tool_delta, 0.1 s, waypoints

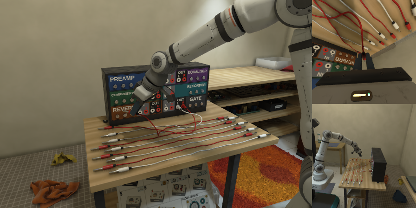R -82 291 701, -49 84 23, -43 0 -90, 12. Base. Camera 422, 0 35 94, 100 1 0

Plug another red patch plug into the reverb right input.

R531426513522500535488 B500500500
